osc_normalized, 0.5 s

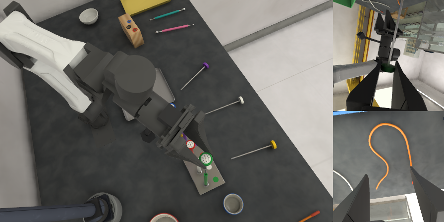R 397 -294 117, 0 2 -100, -3 100 2, 75. L 296 -45 275, 47 -81 -35, 86 50 0, 24. Camera 243 -157 723, 5 47 -88, 91 -38 -14

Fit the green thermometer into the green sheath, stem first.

[0.000, 0.000, 0.000, 0.000, 0.000, 0.000, -1.00, -0.008, -0.008, -0.070, -0.024, -0.001, -0.017, 0.38]
